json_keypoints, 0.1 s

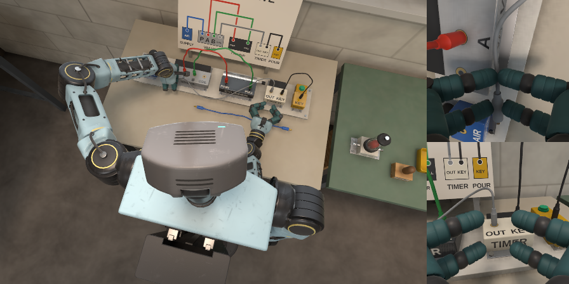R 499 -151 103, 99 -14 0, -14 -99 0, 23, tips 19 -19 109, 19 20 109, -19 20 109, -19 -20 109. L 535 271 57, 26 -1 -96, -96 -12 -26, 0, tips 19 7 109, 19 -8 109, -19 -12 109, -19 12 109. Base. Camera 1 -36 1136, 27 6 -96, 24 -97 0
{"right": {"points": [380.1, -134.2, 103.5, 501.9, -130.3, 102.9, 495.8, -172.7, 102.8], "thumb": [18.6, -19.4, 109.3], "index": [18.6, 19.6, 109.0], "middle": [-18.6, 19.7, 109.4], "ring": [-18.6, -19.6, 109.1]}, "left": {"points": [503.4, 272.3, 172.6, 525.6, 270.3, 54.2, 544.7, 272.7, 59.5], "thumb": [18.6, 6.8, 109.1], "index": [18.6, -7.7, 109.1], "middle": [-18.6, -11.5, 108.7], "ring": [-18.6, 11.6, 108.8]}, "base": [0.0, 0.0, 0.000]}

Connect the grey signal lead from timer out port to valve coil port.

{"right": {"points": [380.0, -134.0, 103.5, 501.9, -130.1, 103.0, 495.7, -172.4, 102.9], "thumb": [18.6, -19.6, 108.7], "index": [18.6, 19.3, 108.9], "middle": [-18.6, 19.6, 109.4], "ring": [-18.6, -19.4, 109.0]}, "left": {"points": [513.9, 274.0, 164.7, 539.5, 271.1, 47.1, 558.6, 271.2, 52.9], "thumb": [18.6, 4.3, 107.1], "index": [18.6, -3.5, 106.1], "middle": [-18.6, -7.3, 106.2], "ring": [-18.6, 6.9, 106.3]}, "base": [0.0, -0.1, 0.000]}
